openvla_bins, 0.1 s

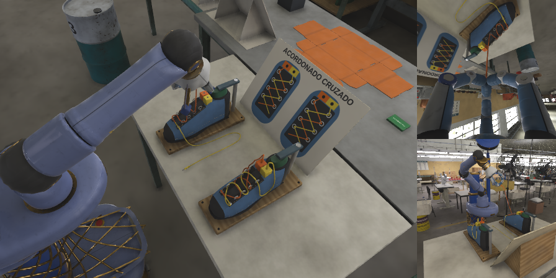R -36 -156 743, 4 -1 100, -80 -60 3, 1, tips 0 -9 132, 8 5 132, -5 3 131. Base. Camera 856, 0 -61 -79

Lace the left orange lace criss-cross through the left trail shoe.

127 120 112 120 142 149 0 128 128 128 128 128 128 128 128 128 128 128 128
